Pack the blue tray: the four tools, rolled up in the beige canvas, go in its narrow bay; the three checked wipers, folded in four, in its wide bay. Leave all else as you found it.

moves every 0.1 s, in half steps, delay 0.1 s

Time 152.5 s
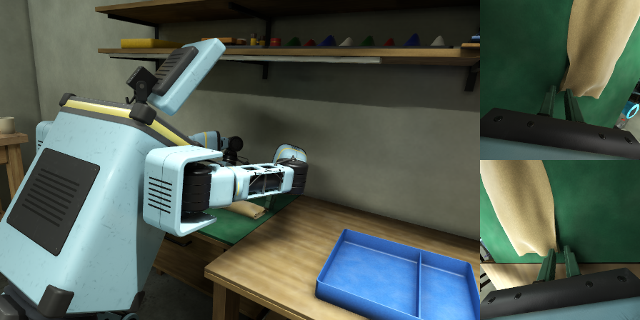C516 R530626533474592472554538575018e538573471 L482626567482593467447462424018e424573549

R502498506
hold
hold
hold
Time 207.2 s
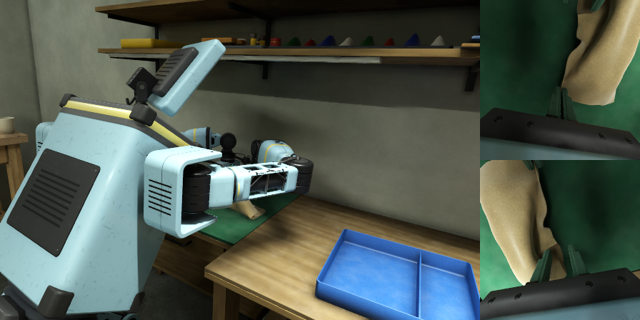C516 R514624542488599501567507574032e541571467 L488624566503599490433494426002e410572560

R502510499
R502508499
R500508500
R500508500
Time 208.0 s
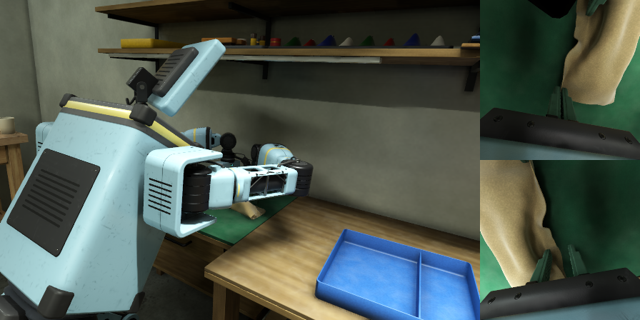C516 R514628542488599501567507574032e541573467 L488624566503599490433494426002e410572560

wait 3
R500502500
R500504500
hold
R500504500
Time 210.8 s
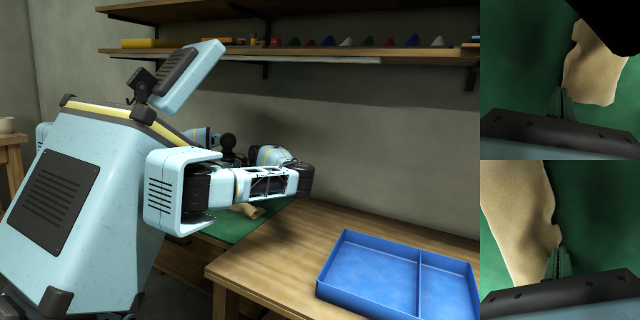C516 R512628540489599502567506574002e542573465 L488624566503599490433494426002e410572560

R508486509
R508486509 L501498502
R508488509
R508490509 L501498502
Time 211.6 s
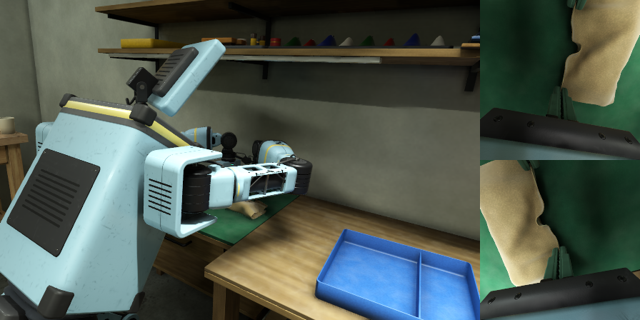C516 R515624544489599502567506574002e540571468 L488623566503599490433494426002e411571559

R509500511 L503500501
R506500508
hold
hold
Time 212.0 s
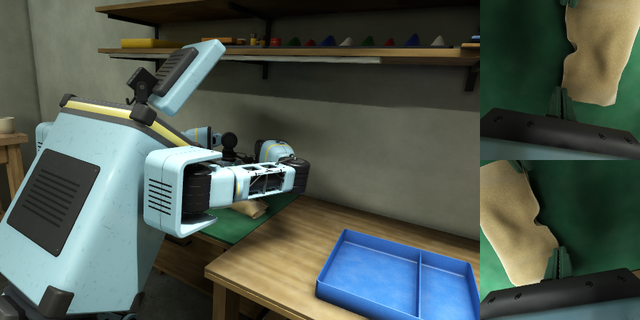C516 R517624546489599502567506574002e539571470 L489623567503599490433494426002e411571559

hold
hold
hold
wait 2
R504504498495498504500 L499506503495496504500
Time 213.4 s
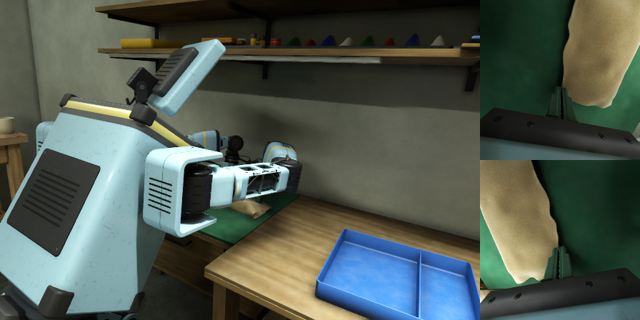C516 R520627545477597487559524577002e535574475 L488627568492597476442476422002e422573551

L500500500500500500500
L500500500
hold
hold
R502500504498500501514 L502498504500500500514
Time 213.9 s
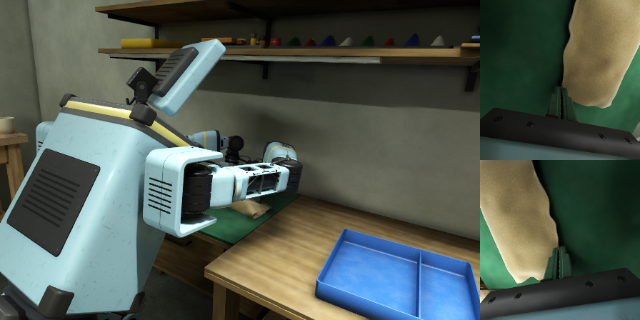C516 R520627545477597487559524577002e535574475 L488627568492597476442476422002e422573551

R503498507500500500516 L502498506500500500516
R504496509500500500500 L505496507
R505496507 L506496508
R503496503
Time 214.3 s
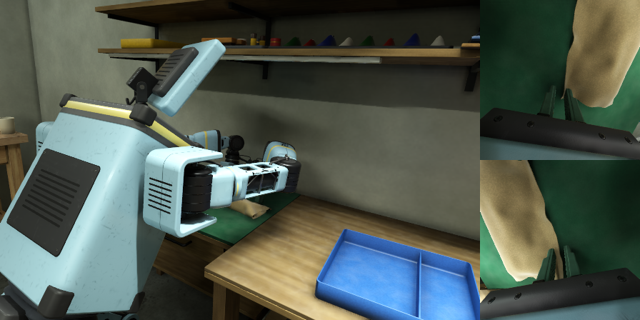C516 R521626547477596487559525577018e533573476 L489626569492597476442476422018e424572549

hold
hold
hold
R507494510505496491500 L503494512507498497500
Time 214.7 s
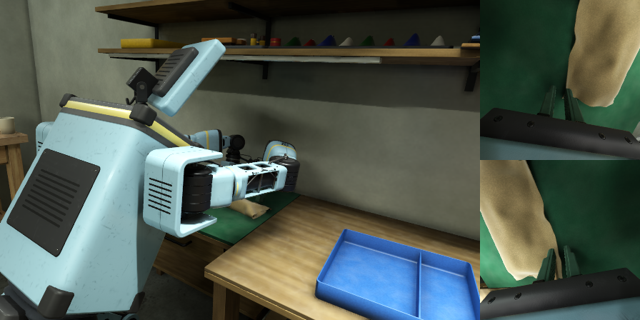C516 R521626547477596487559525577018e533573477 L489626570492597476442476422018e424572549

R512486519509494485517 L505484522515498494507
R509470516513494484500e507470495 L499470524518498492500
R506458508515496483526 L491458519519498490513
R497452497513498486500 L474452511517498489500e433470552
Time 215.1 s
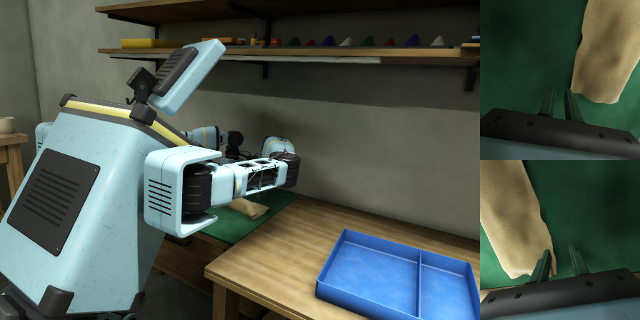C516 R523620550489599495558510581049e534567475 L489620574498599489442490419018e417568555

R482458488511500491516 L460456502511500491515
R473468483506500493500 L448466496507500495500
R467478479502500495510 L443474489
R462486477 L441480488
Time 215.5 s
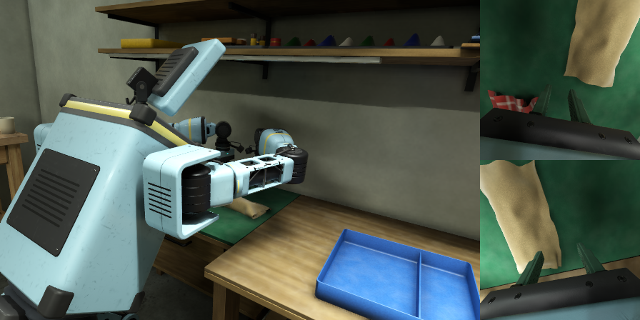C516 R518613546496600501558502581075e538564471 L478612574503600496442498418033e401564564

R459488474499500498511 L439484489499500498503
R459490474 L436486488
R459490476499500498510e505488491 L436486488500502500500
R459490476498500496500 L439484489
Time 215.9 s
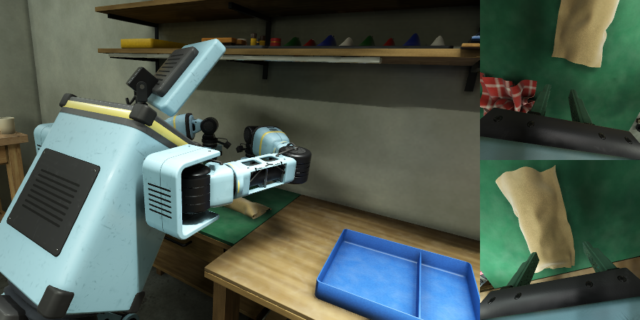C516 R509610541497600501558501581097e540562469 L464609571504600496442499419036e386564569

R461490475498500496508 L441486488500500500503e439492510
R465492478 L448488489e447492507
R471492482500500500504 L457490490500500500500e458496505
R479494485 L467490494e468496502
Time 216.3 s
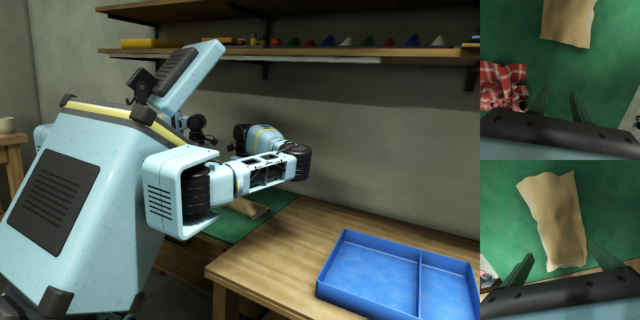C516 R501608536499600501558500581108e540561469 L453606569505600497442500419039e374563571

R485496489499500498500 L474494496e477498501
R491498495 Le489498500
L496500500
L500500500
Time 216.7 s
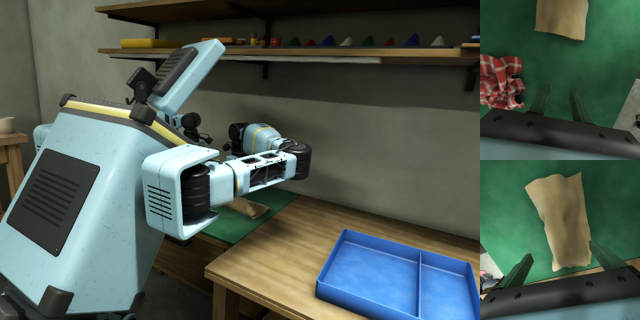C516 R499608534500600500558500581108e539560469 L449605568505600497442500419039e371562571

hold
R500502500
R499512503500502500500
R497526503500504500496
R497532503
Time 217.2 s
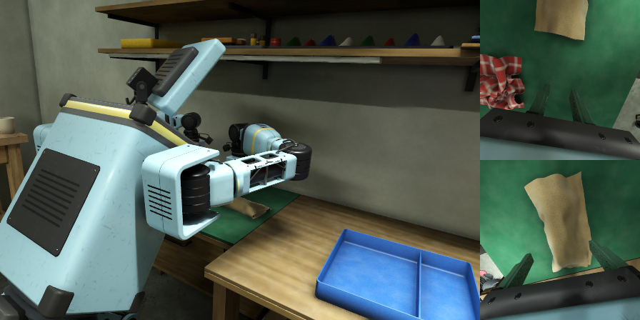C516 R499609535500600500559500581108e539562469 L449605568504600497442500419039e371562571

R497534503501502502500
R497532503
R498532501
R500534500
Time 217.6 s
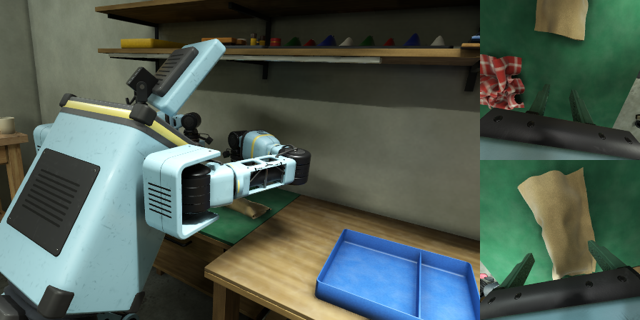C516 R498617535499600500560500580104e539566469 L449605568504600497442500419039e371562571

R500534500
R499534498
R500532500
R500528500e500504500
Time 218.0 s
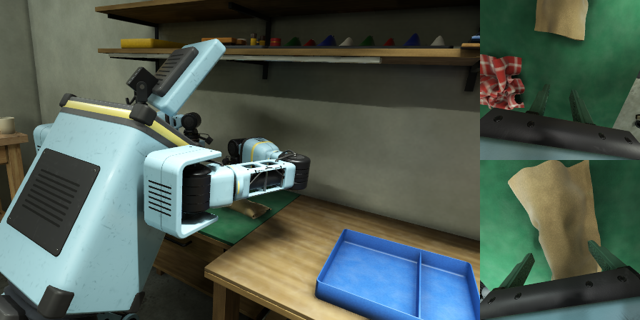C516 R498624535500600500560500580104e539570469 L449605568504600497442500419039e371562571

R500522500e500502500
R500512500e500504500
Re500502500
hold
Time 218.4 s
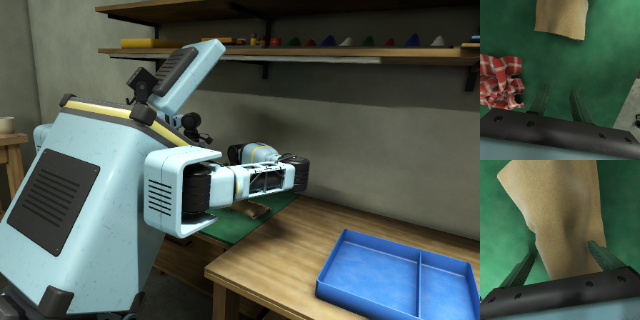C516 R498628535499600500560500580104e539570469 L449605568504600497442500419039e371562571

hold
hold
hold
R500500500500500500489
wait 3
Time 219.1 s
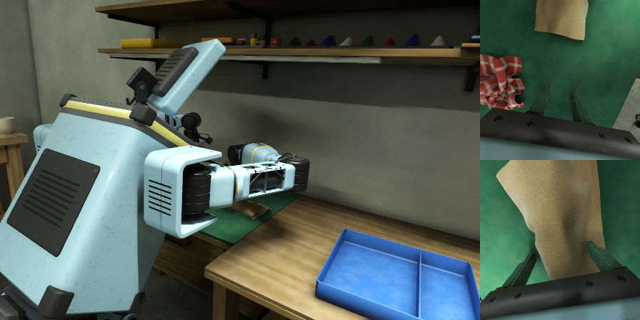C516 R498628535499600500560500580093e539570469 L449605568504600497442500419039e371562571

R500500500500500500489
hold
hold
hold
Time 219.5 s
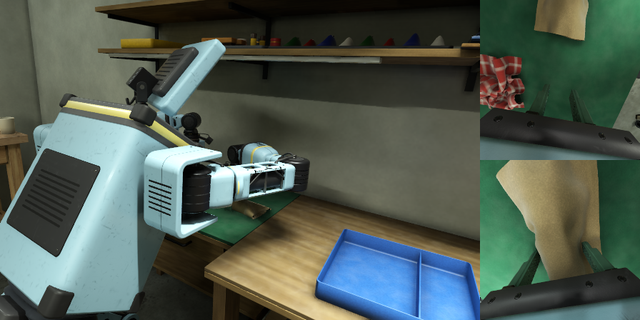C516 R498628535499600500560500580082e539570469 L449605568504600497442500419039e371562571

R500500500500500500489
hold
hold
hold
R500500500500500500490
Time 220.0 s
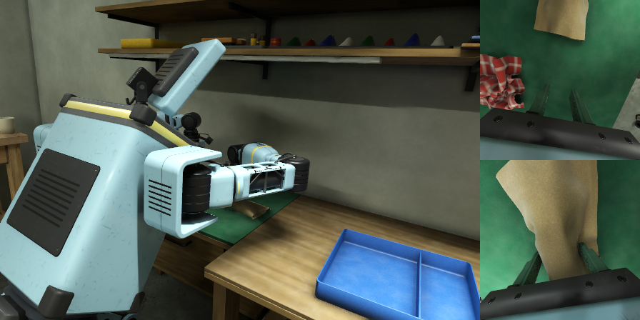C516 R498628535499600500560500580072e539570469 L449605568504600497442500419039e371562571

hold
R500500500500500500497
hold
R500500500500500500490
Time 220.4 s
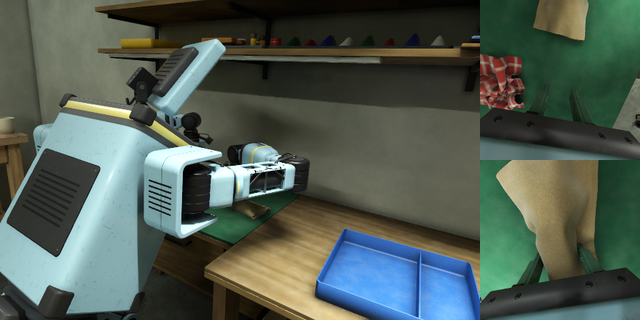C516 R498628535499600501560500580061e539570469 L449605568504600497442500419039e371562571

hold
hold
hold
R500502500498500501490
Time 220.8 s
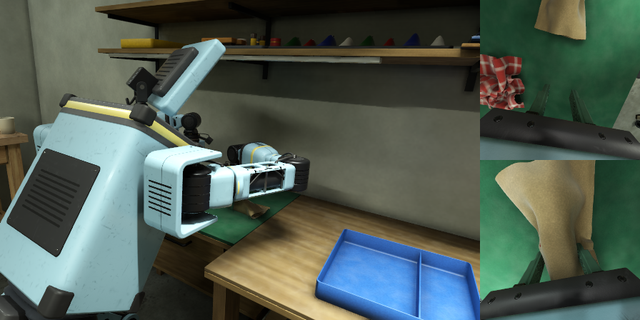C516 R498628535499600500560500580058e539570469 L449605568504600497442500419039e371562571

hold
hold
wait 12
R500490500
R501478502
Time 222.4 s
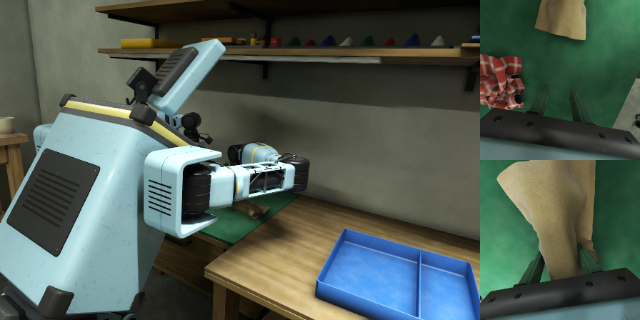C516 R498628535499600500560501580058e539570469 L449605568504600497442500419039e371562571

R501470502
R501470502
R506474508
R511480515
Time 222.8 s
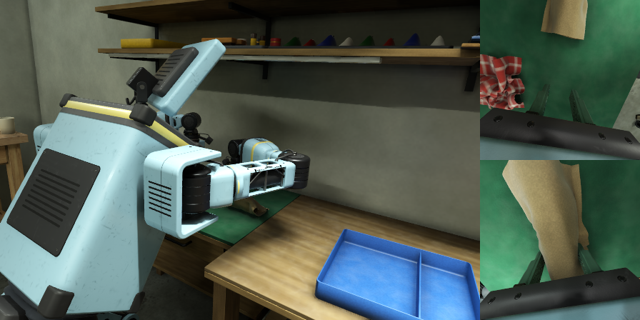C516 R499622536499600500560501580058e539567470 L449605568504600497442500419039e371562571

R512488519
R515496520
R515498520
R516498522
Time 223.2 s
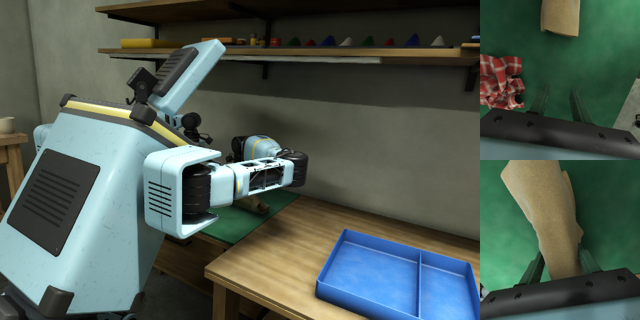C516 R502621540499600500560501580058e538567472 L449605568504600497442500419039e371562571

R516498522
R515498520
R514498518
R514498518
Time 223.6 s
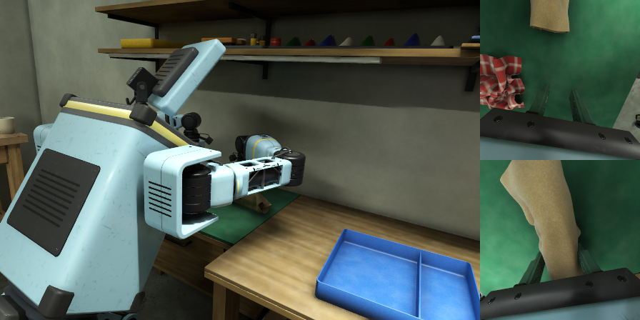C516 R505621545499600500560501580058e536567474 L449605568504600497442500419039e371562571

R509498511
R504498505500502500500
hold
hold
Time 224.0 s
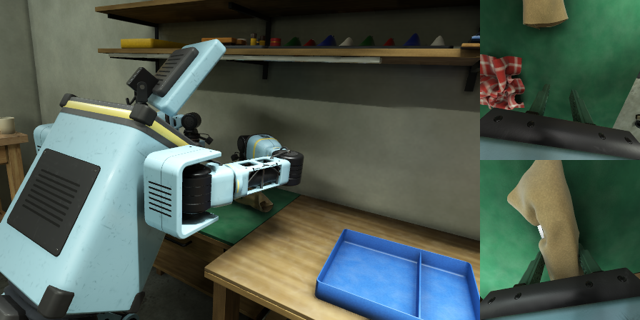C516 R506621546499600500561501580058e535567474 L449605568504600497442500419039e371562571

hold
hold
hold
hold
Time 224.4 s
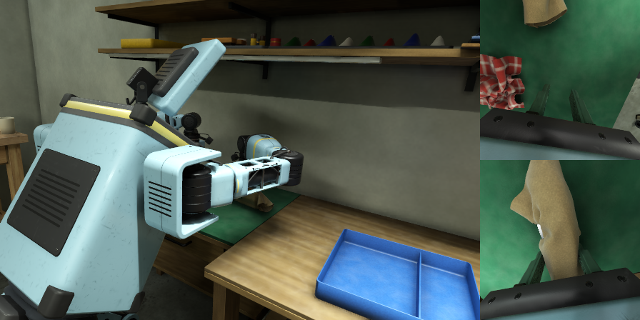C516 R506621546499600500561500579058e535567474 L449605568504600497442500419039e371562571

hold
hold
hold
hold
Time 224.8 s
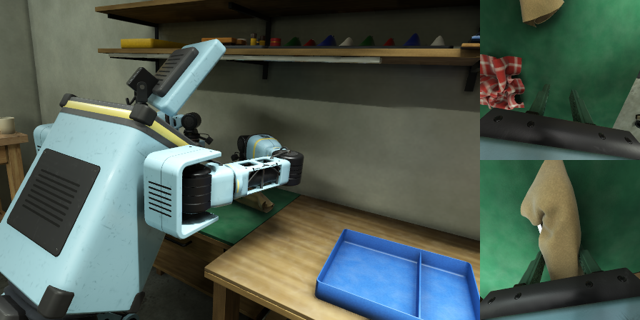C516 R506621546499600500561500579058e535567474 L449605568504600497442500419039e371562571

hold
hold
hold
hold
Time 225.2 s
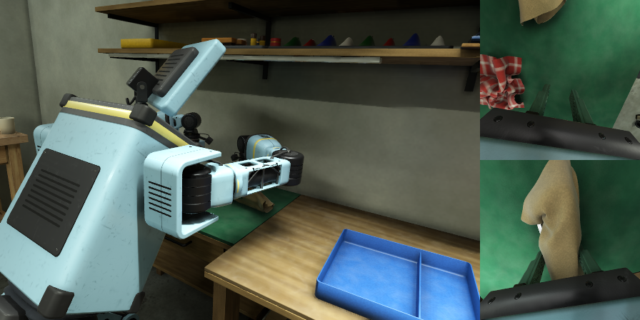C516 R506621546499600500561500579058e535567474 L449605568504600497442500419039e371562571

hold
hold
hold
hold
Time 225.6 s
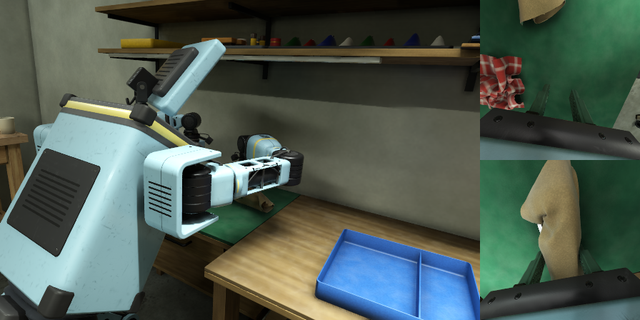C516 R506621546499600500561500579058e535567474 L449605568504600497442500419039e371562571

hold
hold
hold
hold
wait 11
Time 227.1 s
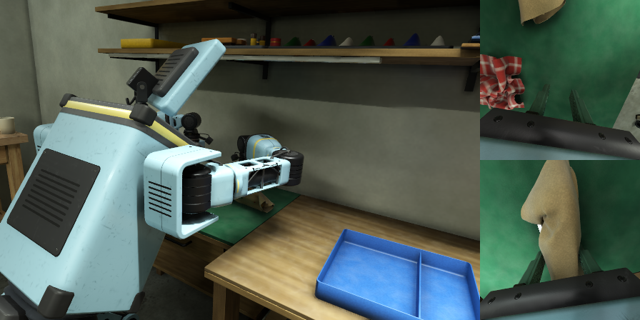C516 R506621546499600500561500579058e535567474 L449605568504600497442500419039e371562571

hold
hold
hold
hold
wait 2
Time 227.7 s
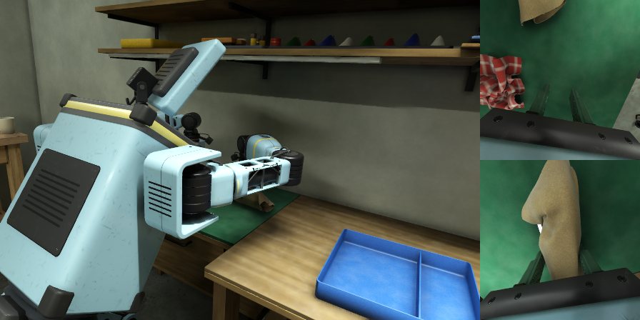C516 R506621546500600500561500579058e535567474 L449605568504600497442500419039e371562571

hold
hold
hold
hold
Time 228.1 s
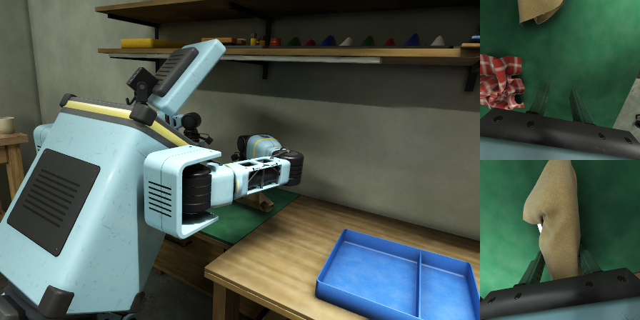C516 R506621546499600500561500579058e535567474 L449605568504600497442500419039e371562571

hold
hold
hold
hold
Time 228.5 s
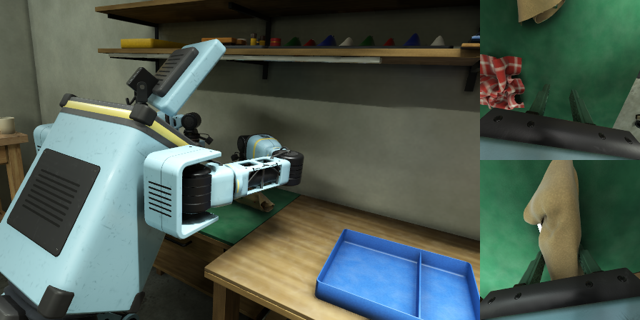C516 R506621546499600500561500579059e535567474 L449605568504600497442500419039e371562571

hold
hold
hold
hold
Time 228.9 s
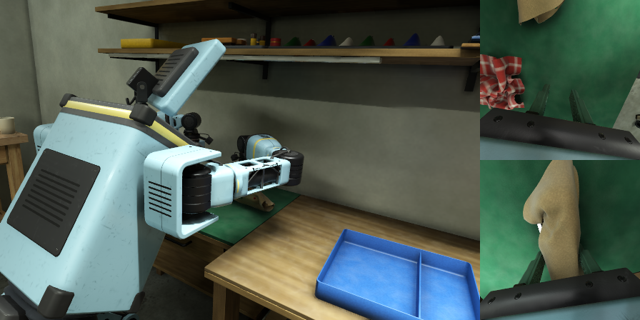C516 R506621546500600500561500579058e535567474 L449605568504600497442500419039e371562571

hold
hold
hold
hold
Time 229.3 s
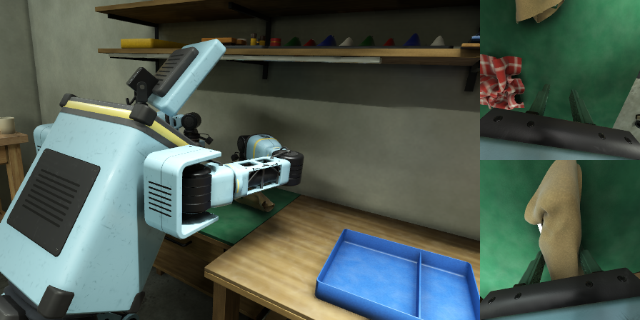C516 R506621546499600500561500579059e535567474 L449605568504600497442500419039e371562571

hold
hold
hold
hold
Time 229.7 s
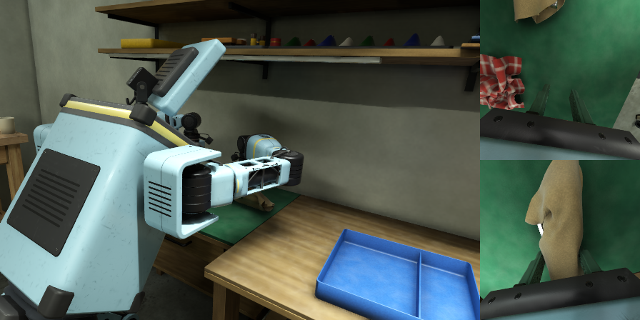C516 R506621546499600500561500579058e535567474 L449605568504600497442500419039e371562571

hold
hold
hold
hold
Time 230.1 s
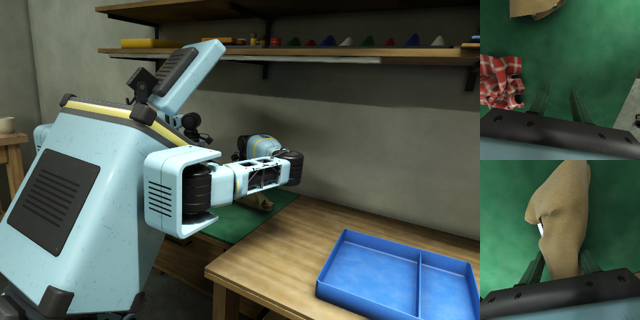C516 R506621546499600500561500579058e535567474 L449605568504600497442500419039e371562571

hold
hold
hold
hold
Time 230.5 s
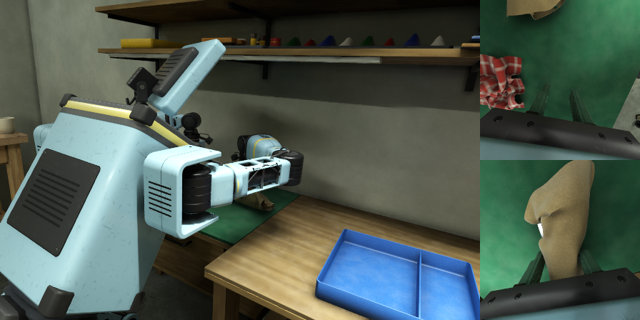C516 R506621546499600500561500579058e535567474 L449605568504600497442500419039e371562571

hold
hold
hold
hold
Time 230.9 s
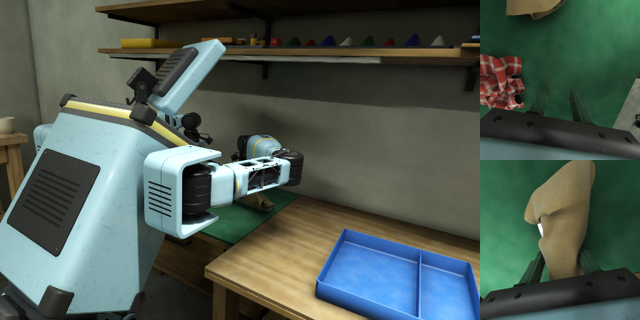C516 R506621546499600500561500579058e535567474 L449605568504600497442500419039e371562571

hold
hold
hold
hold
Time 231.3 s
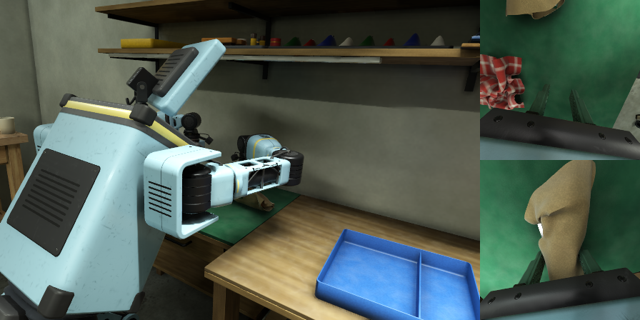C516 R506621546499600500561500579058e535567474 L449605568504600497442500419039e371562571

hold
hold
hold
hold
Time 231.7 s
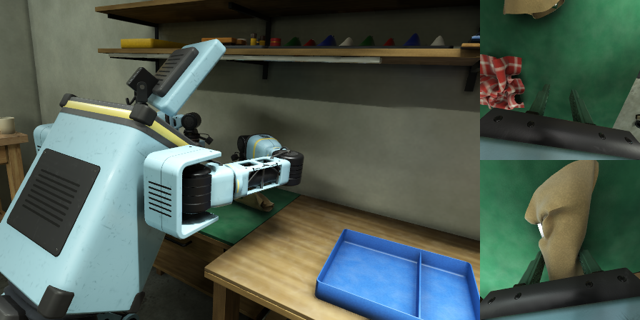C516 R506621546499600500561500579058e535567474 L449605568504600497442500419039e371562571

hold
hold
hold
hold
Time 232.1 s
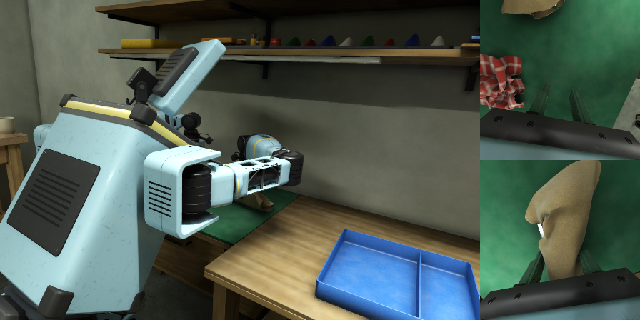C516 R506621546499600500561500579058e535567474 L449605568504600497442500419039e371562571

hold
hold
hold
hold
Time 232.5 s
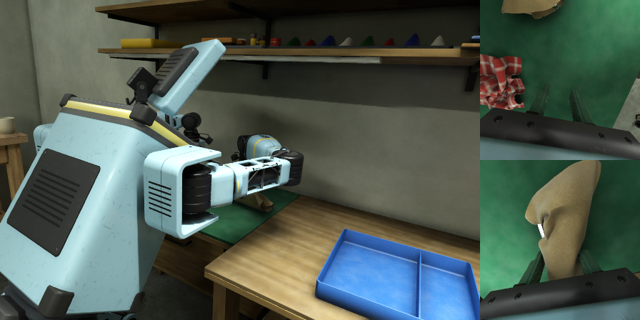C516 R506621546499600500561500579058e535567474 L449605568504600497442500419039e371562571

hold
hold
hold
hold
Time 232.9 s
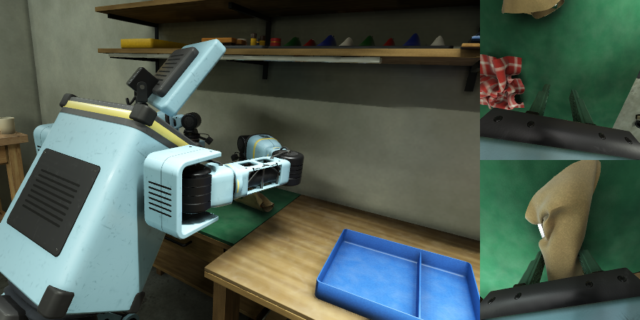C516 R506621546499600500561500579058e535567474 L449605568504600497442500419039e371562571

R500500500
R501504502
R501508502
R501508502
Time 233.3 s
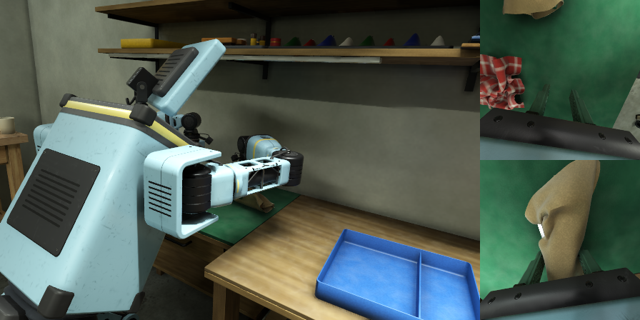C516 R506622546499600500561500579058e535568474 L449605568504600497442500419039e371562571

R503506503
R503508503
R501508502
R501508502
